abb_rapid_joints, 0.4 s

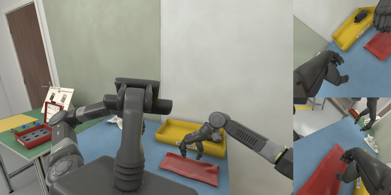R joints 106 41 -76 102 115 -74 -36, 478 -75 72, 0 0 -100, -11 99 0, 44, tips 15 17 124, 21 77 126, 4 76 125, -13 77 122, -28 78 109. L joints 121 62 -75 130 83 -89 59, 448 201 136, -1 1 -100, -98 18 1, 44, tips 15 -17 124, 21 -76 125, 4 -77 125, -13 -77 121, -27 -79 109. Torso joints 123. Base. Camera -96 -151 523, 85 45 -27, 46 -89 -3
T_ROB_R: MoveAbsJ [106.1,41.1,-76.1,101.7,115.1,-73.7,-35.6], vmax, fine, tool0;
T_ROB_R: g_MoveTo 44.2;
T_ROB_R: Set_thumb [14.7,17.1,124.3];
T_ROB_R: Set_index [21.2,76.6,125.7];
T_ROB_R: Set_middle [3.9,75.9,125.2];
T_ROB_R: Set_ring [-12.9,76.6,121.6];
T_ROB_R: Set_little [-27.8,78.4,109.4];
T_ROB_L: MoveAbsJ [121.4,61.7,-74.8,130.4,83.5,-88.8,58.8], vmax, fine, tool0;
T_ROB_L: g_MoveTo 44.1;
T_ROB_L: Set_thumb [15.2,-17.2,124.2];
T_ROB_L: Set_index [20.9,-75.9,125.3];
T_ROB_L: Set_middle [4.2,-76.6,124.9];
T_ROB_L: Set_ring [-13.0,-76.5,121.5];
T_ROB_L: Set_little [-27.5,-78.5,109.0];
Set_torso [123.5];
Set_base [0.0,0.0,0.0];

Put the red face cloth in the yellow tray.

T_ROB_R: MoveAbsJ [102.8,42.1,-77.0,103.6,112.5,-71.2,-36.4], vmax, fine, tool0;
T_ROB_R: g_MoveTo 44.6;
T_ROB_R: Set_thumb [14.8,17.0,123.8];
T_ROB_R: Set_index [21.1,77.1,126.3];
T_ROB_R: Set_middle [4.0,75.6,124.9];
T_ROB_R: Set_ring [-12.9,76.7,121.6];
T_ROB_R: Set_little [-27.8,78.6,109.4];
T_ROB_L: g_MoveTo 44.2;
T_ROB_L: Set_thumb [14.7,-16.3,124.4];
T_ROB_L: Set_index [21.1,-76.4,125.0];
T_ROB_L: Set_ring [-13.7,-76.3,121.5];
T_ROB_L: Set_little [-27.4,-78.6,108.9];
Set_base [-0.1,0.1,0.0];
